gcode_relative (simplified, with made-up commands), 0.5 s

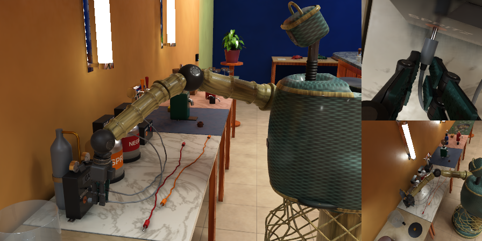R 843 302 72, 11 -1 -99, -9 -100 0, 16. Base. Camera 400 1463 722, 11 -95 -28, -99 -12 0

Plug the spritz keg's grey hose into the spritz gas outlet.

G91 G1 X19.5 Y-3.5 Z0.7 A-0.2 B-0.7 C-0.3 S0.0
M100 (base) -0.2 0.0 0.0
